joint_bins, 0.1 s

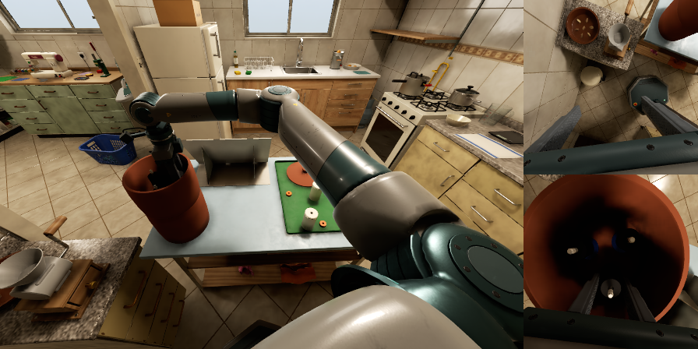R joints 93 14 -91 81 -87 90 -7, 663 -19 241, 0 0 -100, 96 -29 0, 48. L joints 13 122 9 114 128 -96 25, 366 484 500, 0 0 -100, 0 -100 0, 128. Torso joints 818. Base. Head -31 43. Camera 126 -40 689, 63 -38 -68, -51 -86 0

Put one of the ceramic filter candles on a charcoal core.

133 128 131 127 132 133 128 96 128 128 128 128 128 128 128 255 128 128 128 128 128 128
